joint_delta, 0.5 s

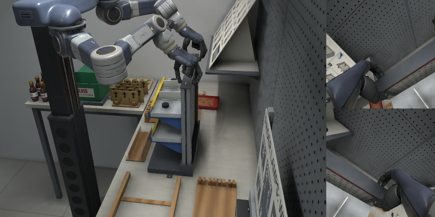R joints 41 91 -84 113 57 -84 74, 484 -116 396, 1 0 -100, 100 -1 1, 39, tips 15 19 125, 24 74 125, 6 74 125, -10 43 56, -22 42 51. L joints 42 88 -82 113 56 -85 69, 486 125 397, 1 0 -100, -100 1 -1, 40, tips 15 -17 125, 24 -71 126, 7 -72 125, -10 -42 56, -22 -42 51. Torso joints 832. Base. Camera 617 -1228 912, -18 85 -50, 98 18 -4

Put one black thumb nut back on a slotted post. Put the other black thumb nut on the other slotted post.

R500500500500500500500513t500493500i500507500m500507500r500498506l501498507 L500500500500500500500513t500504500i500490500m500491500r500503506l501503506 B500500500
